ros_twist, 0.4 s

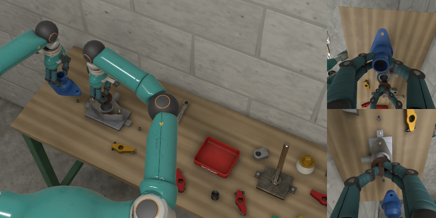R 586 7 131, 1 0 -100, -91 41 0, 6, tips 0 -12 145, 12 11 146, -12 12 146. L 623 161 167, 0 0 -100, 93 -37 0, 26, tips 0 22 145, 12 -21 146, -12 -21 146. Base. Camera -470 -372 1677, 55 9 -83, 10 -99 -4

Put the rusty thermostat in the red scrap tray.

right_twist: {linear: {x: 0.000, y: -0.001, z: 0.013}, angular: {x: 0.00, y: 0.00, z: 0.00}}
right_gripper: {position: 0.000}
right_thumb: {thumb_x: 0.000, thumb_y: 0.000, thumb_z: 0.000}
right_index: {index_x: 0.000, index_y: 0.000, index_z: 0.000}
right_middle: {middle_x: 0.000, middle_y: 0.000, middle_z: 0.000}
left_twist: {linear: {x: 0.000, y: 0.000, z: 0.000}, angular: {x: 0.00, y: 0.00, z: 0.00}}
left_gripper: {position: 0.011}
left_thumb: {thumb_x: 0.000, thumb_y: 0.000, thumb_z: 0.000}
left_index: {index_x: 0.000, index_y: 0.000, index_z: 0.000}
left_middle: {middle_x: 0.000, middle_y: 0.000, middle_z: 0.000}
cmd_vel: {linear: {x: 0.000, y: 0.000}, angular: {z: 0.000}}
